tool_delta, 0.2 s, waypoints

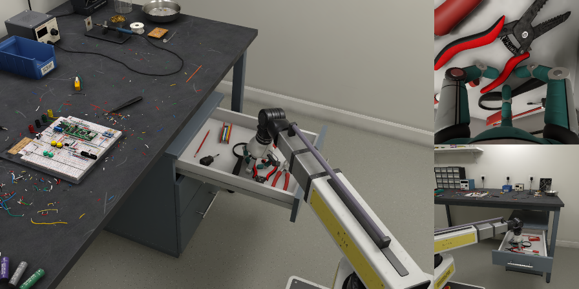R 156 1102 1172, -18 98 8, -98 -18 -8, 33, tips 0 -23 132, 22 12 134, -22 12 133. Camera 1106, 2 65 76, 100 -2 0

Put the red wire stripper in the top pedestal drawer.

R498504475469483500499t500499501i499500500m501500500
